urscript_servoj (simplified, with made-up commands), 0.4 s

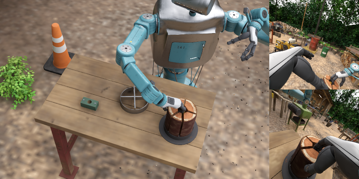R joints 113 33 -97 60 137 -76 -55, 606 -157 945, -17 11 -98, 17 98 8, 55, tips 16 11 125, 21 81 125, 4 81 125. L joints 99 52 -27 133 75 -87 110, 465 138 1208, 31 -82 -49, -95 -29 -11, 96, tips 15 12 123, 21 -106 124, 4 -106 125. Torso joints 177. Base. Camera 1598 -474 2391, -61 7 -79, 8 100 3
right: servoj([1.9776, 0.5800, -1.6874, 1.0474, 2.3956, -1.3243, -0.9592])
right: rq_move(110)
right: set_thumb([0.016, 0.011, 0.125])
right: set_index([0.021, 0.081, 0.125])
right: set_middle([0.004, 0.081, 0.125])
left: servoj([1.7214, 0.8993, -0.4724, 2.3178, 1.3043, -1.5125, 1.9130])
left: rq_move(0)
left: set_thumb([0.015, 0.012, 0.123])
left: set_index([0.021, -0.106, 0.124])
left: set_middle([0.004, -0.106, 0.125])
set_torso([0.177])
set_base([0.000, 0.000, 0.0000])

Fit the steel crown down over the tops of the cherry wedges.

right: servoj([2.0064, 0.6035, -1.6344, 1.0436, 2.4140, -1.4061, -0.9960])
right: rq_move(120)
right: set_thumb([0.016, 0.016, 0.125])
right: set_index([0.021, 0.077, 0.126])
right: set_middle([0.004, 0.079, 0.125])
left: servoj([1.7237, 0.8975, -0.4736, 2.3181, 1.3038, -1.5142, 1.9145])
set_base([0.000, 0.000, 0.0001])
